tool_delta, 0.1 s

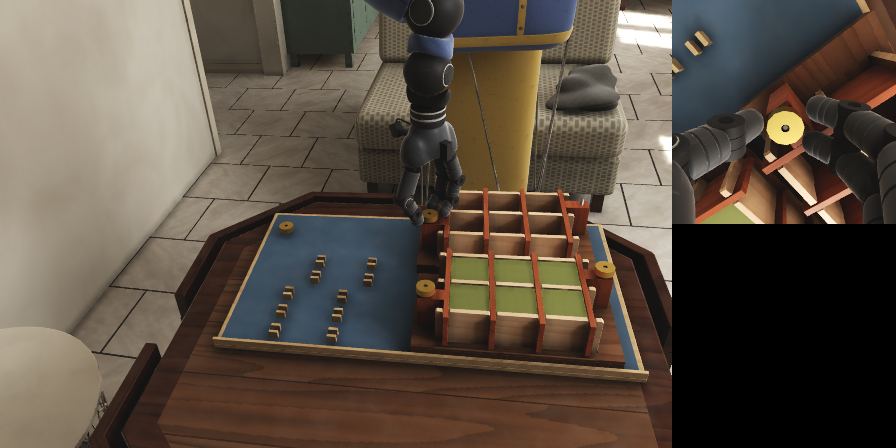R 118 622 929, 0 100 0, 78 0 62, 31, tips 0 -28 176, 15 26 178, -15 26 178. Camera 1493, -5 57 82, 100 8 0

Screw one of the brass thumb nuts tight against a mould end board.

R498499500500500500494t500504500i500495500m500495500
